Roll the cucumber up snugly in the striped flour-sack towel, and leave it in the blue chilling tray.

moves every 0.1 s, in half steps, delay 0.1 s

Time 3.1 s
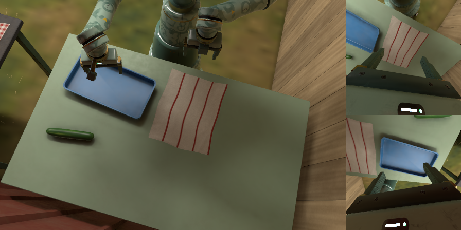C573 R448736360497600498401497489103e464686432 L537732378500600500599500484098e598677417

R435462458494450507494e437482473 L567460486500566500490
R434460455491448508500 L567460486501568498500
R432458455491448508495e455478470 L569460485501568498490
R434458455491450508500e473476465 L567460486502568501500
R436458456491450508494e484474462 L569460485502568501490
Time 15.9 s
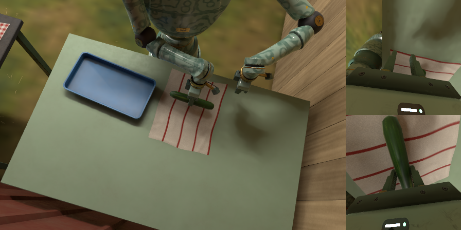C573 R536805356491596474470472409037e485762416 L588790371500600500468500405036e646728415

R500524500e499502502 L502520521
R500516500500500500510e499502502 L502514515
R500506500500500500509
hold
hold
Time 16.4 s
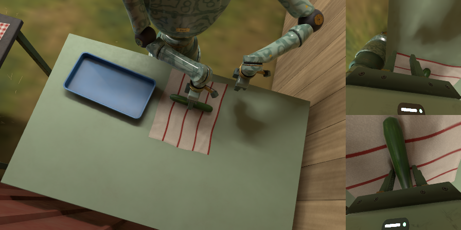C573 R536809356491596473470472409045e485763416 L588794375500600500468500405036e647729417

hold
hold
R498494501500500500507 L495502503
R499480504500500500508 L488506505
R497460516502500499500 L477512508
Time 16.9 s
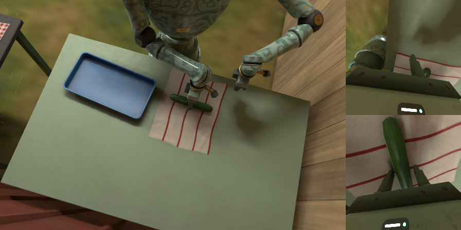C573 R536809356491596474470472409053e484763416 L588795376500600500468500405036e647729417

R494448536507500498491 L467516511
R482460570516500496500e457506491 L458520515
R471476600525500493492e439512501 L451524517
R464492616529500492500e435518516 L444528521
R465506619529500492500e443522531 L440530520
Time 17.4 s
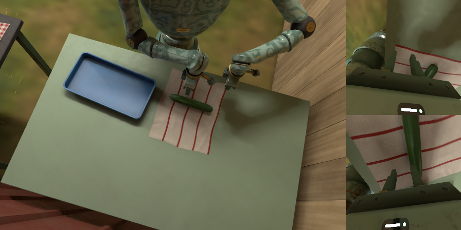C573 R532799372496599486469485406036e475764415 L577800379500600500468501405036e642734414

R474530601523500494500 L447536518
R487550580516500496500 L458542515
R496556555 L474542509
R501548534 L486538504
R501532517 L495528503
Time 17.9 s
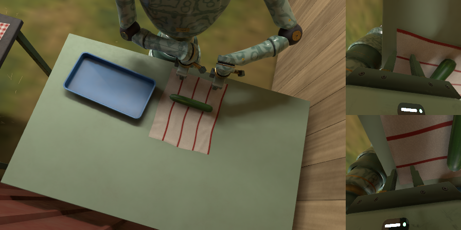C573 R528809393500600500468500405036e467771429 L566810383500600500468501405036e632743411

R500518506e501502511 L498516501
R499508502 L500506500
hold
hold
L500508500
L500512500
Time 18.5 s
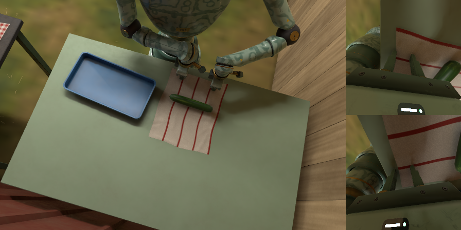C573 R528812395500600499468499405036e468772433 L566813383500600500468500405036e631745412

hold
hold
R499506498 L499508496
R496504493502500501495 L498506493500498500495
R495504490 L498506491
R497504491502500499491 L499506489500500500490
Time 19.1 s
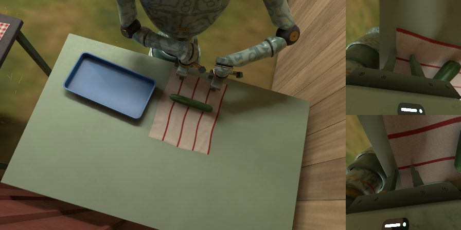C573 R528812394499600498468498405031e468772432 L565813382500600500469500405031e631745411

R497504491 L499506489
R497504491502500501490 L498506491500500500490
R495504490 L498506491
R497504491502500501494 L498506491500500500494
R498504493500500500494 L500506494500500500494
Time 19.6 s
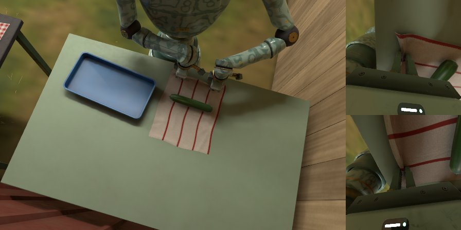C573 R527812392500600499468499405012e468772431 L565813380500600500469500405013e630745410

L499506496500500500495
L501506496
R497504497
R497504497502500501490
hold
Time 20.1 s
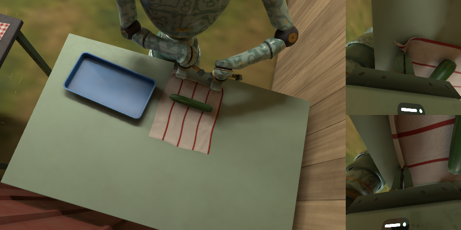C573 R527812391500600499468499405005e468771431 L564813379500600500469500405002e629745410

hold
hold
R497496497 L501498496
R497486491 L499486489
R493466481 L495466480
R490446472 L490446472
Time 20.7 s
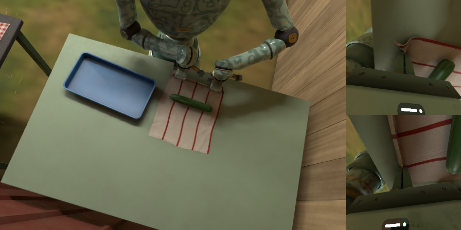C573 R526811390500600500468500405002e467771430 L564812378500600500469500405002e629745409

R484430456e479468423 L484428456
R480420442e475456407 L480418442
R477428431 L477426431
R474448426 L476446426
R474478419 L474478419
